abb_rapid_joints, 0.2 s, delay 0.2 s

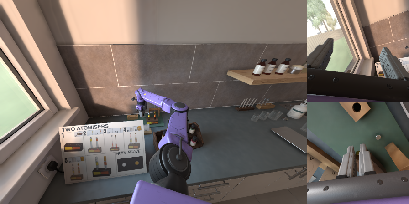R joints 114 99 65 72 54 105 -50, 343 -710 79, 1 0 -100, -17 -99 0, 12. L joints 152 91 82 138 119 24 -30, 344 143 593, 53 -82 23, -66 -56 -50, 94. Torso joints 821. Base. Head -75 33. Camera 74 -87 648, 22 -81 -54, -96 -26 0
T_ROB_R: MoveAbsJ [113.5,99.5,64.9,72.3,54.2,105.0,-49.6], vmax, fine, tool0;
T_ROB_R: g_MoveTo 11.7;
T_ROB_L: MoveAbsJ [151.6,91.3,81.6,137.8,119.2,23.9,-29.6], vmax, fine, tool0;
T_ROB_L: g_MoveTo 94.0;
Set_torso [821.0];
Set_base [0.0,0.0,0.0];
Set_head [-74.7,32.8];

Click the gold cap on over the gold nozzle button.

T_ROB_R: MoveAbsJ [111.9,108.2,83.7,79.0,33.9,129.2,-65.8], vmax, fine, tool0;
T_ROB_R: g_MoveTo 7.3;
T_ROB_L: MoveAbsJ [151.7,91.2,81.8,138.0,118.8,24.0,-28.9], vmax, fine, tool0;
Set_base [-0.1,0.0,0.0];
